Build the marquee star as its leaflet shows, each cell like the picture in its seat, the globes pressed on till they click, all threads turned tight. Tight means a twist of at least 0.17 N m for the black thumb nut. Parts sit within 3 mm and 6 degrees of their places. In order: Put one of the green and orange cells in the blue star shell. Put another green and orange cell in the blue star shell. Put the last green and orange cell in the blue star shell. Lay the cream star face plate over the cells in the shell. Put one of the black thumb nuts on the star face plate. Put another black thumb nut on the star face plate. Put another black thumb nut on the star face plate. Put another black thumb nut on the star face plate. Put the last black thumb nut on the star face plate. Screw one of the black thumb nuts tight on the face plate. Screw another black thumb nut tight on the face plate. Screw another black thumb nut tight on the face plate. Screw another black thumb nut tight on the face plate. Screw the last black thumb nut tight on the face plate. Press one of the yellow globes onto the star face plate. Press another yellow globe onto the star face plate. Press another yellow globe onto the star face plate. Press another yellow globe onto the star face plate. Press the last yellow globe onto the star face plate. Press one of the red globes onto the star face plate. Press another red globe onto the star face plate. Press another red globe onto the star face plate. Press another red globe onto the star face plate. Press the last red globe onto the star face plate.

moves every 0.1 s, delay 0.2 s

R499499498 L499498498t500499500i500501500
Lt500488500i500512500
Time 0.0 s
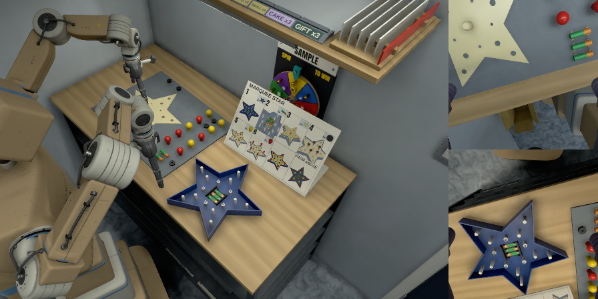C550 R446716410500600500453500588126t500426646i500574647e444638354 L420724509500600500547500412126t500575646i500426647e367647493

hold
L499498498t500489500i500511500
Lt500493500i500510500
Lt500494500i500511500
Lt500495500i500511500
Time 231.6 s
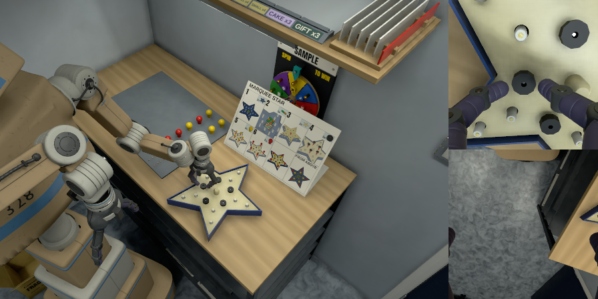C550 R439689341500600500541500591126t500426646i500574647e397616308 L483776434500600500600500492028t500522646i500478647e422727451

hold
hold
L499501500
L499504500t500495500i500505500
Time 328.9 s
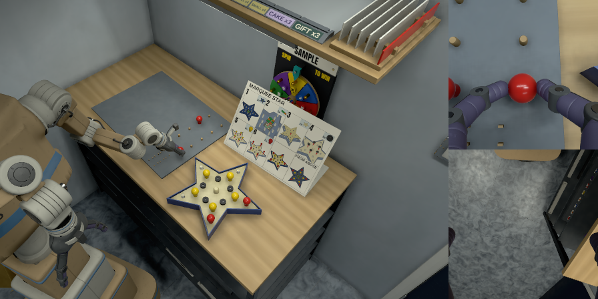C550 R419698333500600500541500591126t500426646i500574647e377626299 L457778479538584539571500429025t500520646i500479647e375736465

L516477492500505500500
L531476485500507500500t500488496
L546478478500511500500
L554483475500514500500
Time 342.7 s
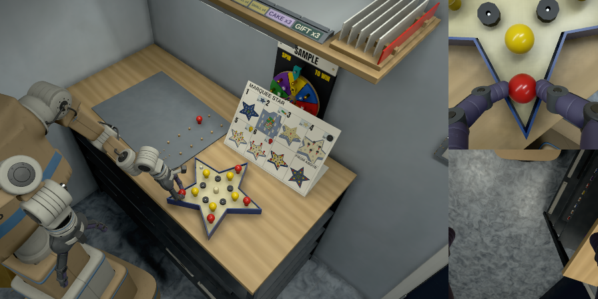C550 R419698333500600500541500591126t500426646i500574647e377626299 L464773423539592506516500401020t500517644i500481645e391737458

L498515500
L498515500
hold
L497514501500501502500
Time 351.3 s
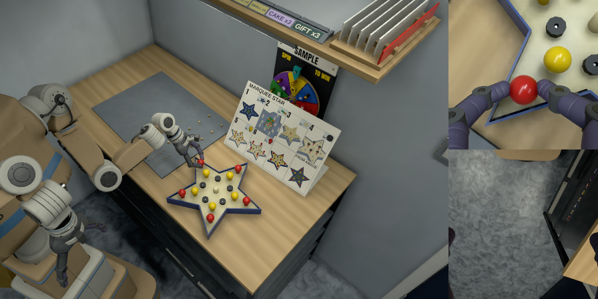C550 R419698333500600500541500591126t500426646i500574647e377626299 L479771458553584490480500402022t500520645i500481646e403734415

L499505499t500464478i500549464
L499508499t500459472i500554454
L499509500i500555454
L498510500t500460474
L498514500
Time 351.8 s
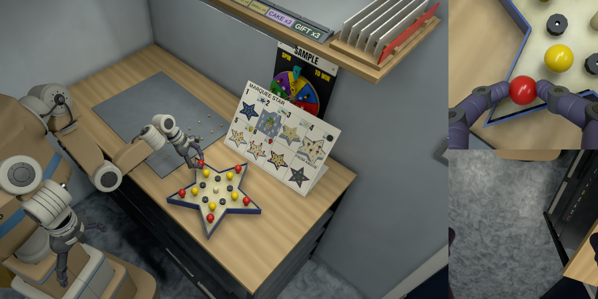C550 R419698332500600500541500591126t500426646i500574647e377626299 L480773458554584490480501402020t500518644i500481645e404734414

L498515500499500501500
hold
L498514501
hold
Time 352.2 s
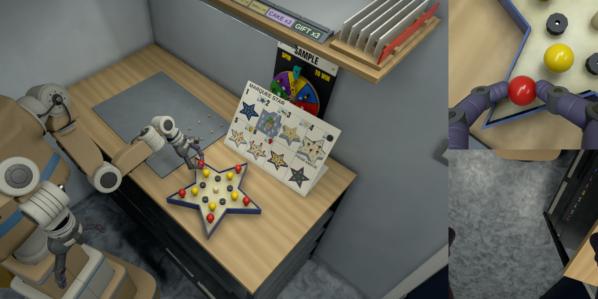C550 R418698332500600500541500591126t500426646i500574647e377626299 L480774457555583490480501402020t500517644i500481645e404733413

hold
L498509501
L498503501
L498498501
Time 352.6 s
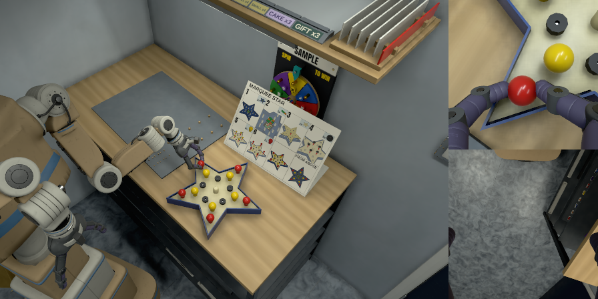C550 R418699332500600500541500591126t500426646i500574647e377626299 L480774457554583490480501402020t500517644i500481645e404733413

L498495500
L498494500
hold
hold
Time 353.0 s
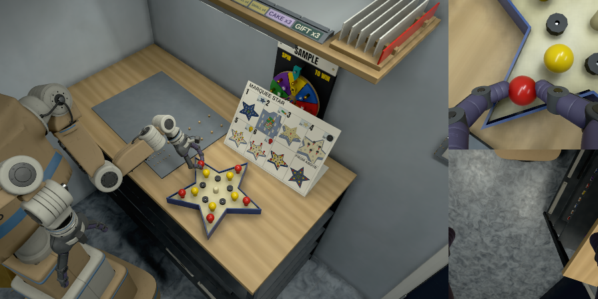C550 R419699333500600500541500591126t500426646i500574647e377626299 L480773458553584489480500402020t500518644i500481646e403734414

hold
hold
hold
L498499500t500476488i500537480
L498501500t500498499i500504499
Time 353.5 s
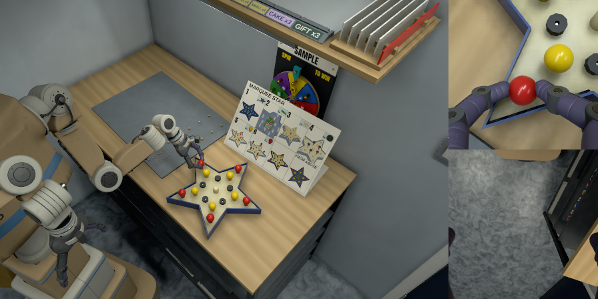C550 R419698333500600500541500591126t500426646i500574647e376626299 L480773458553584489480500402020t500518644i500481646e403734414

L498500500t500502500i500498500
Lt500503500i500497500
hold
Li500499500
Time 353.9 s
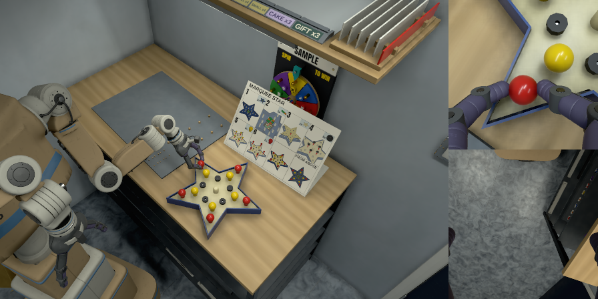C550 R419698332500600500541500591126t500426646i500574647e376626299 L480773458553584489480500402027t500522644i500479646e403734414

hold
L499497499t500506500i500493500
L499490499t500512501i500490500
L498480500t500508501i500493500
L498465499t500511501i500489500
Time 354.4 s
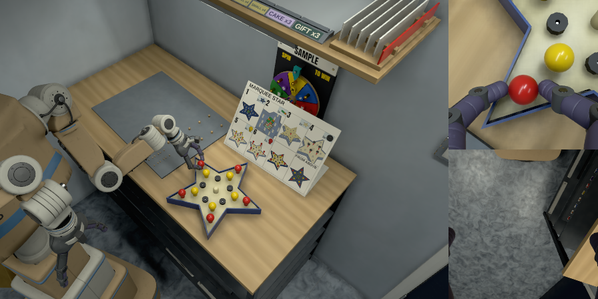C550 R419698333500600500541500591126t500426646i500574647e377626299 L480773458553584489480500402033t500525644i500475646e403734414

L498452497t500507501
L497447491e504503520
L497448486e507500517
L496461480t500501500
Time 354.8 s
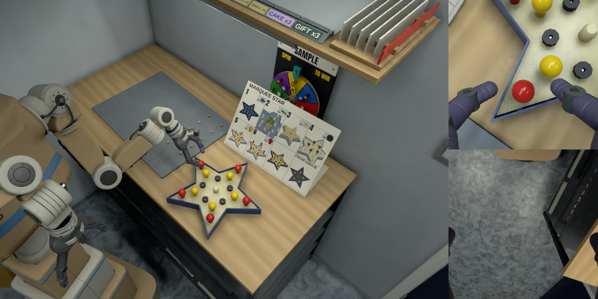C550 R419698333500600500541500591126t500426646i500574647e376626299 L479755456553584490480500402057t500538646i500464646e403736422

L495476475
L495490474
L495498478
L497500487
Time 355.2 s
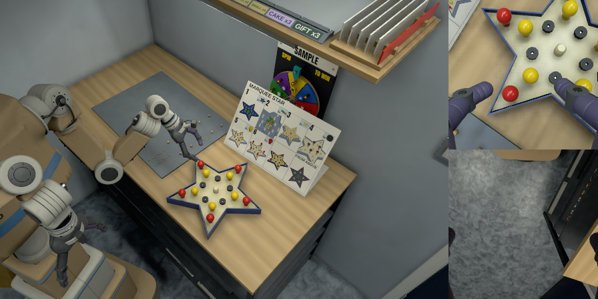C550 R419698332500600500541500591126t500426646i500574647e377626299 L478745447553584490481500402059t500538646i500463646e401737424

hold
L499498499
hold
hold
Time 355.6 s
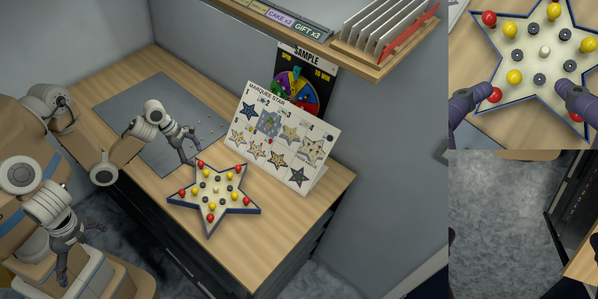C550 R419698333500600500541500591126t500426646i500574647e377626299 L477745444553584489480500402059t500538646i500463646e400737424

hold
hold
hold
hold
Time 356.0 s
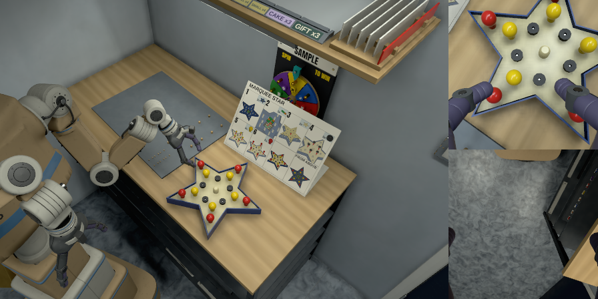C550 R419698333500600500541500591126t500426646i500574647e377626299 L477745444553584489480500402059t500538646i500463646e400737423

hold
hold
hold
hold
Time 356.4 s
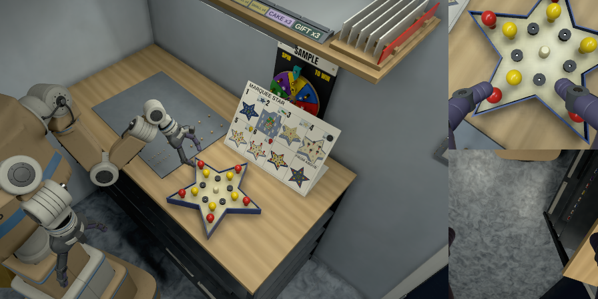C550 R419698333500600500541500591126t500426646i500574647e377626299 L477745444553584489480500402059t500538646i500463646e400737423

done
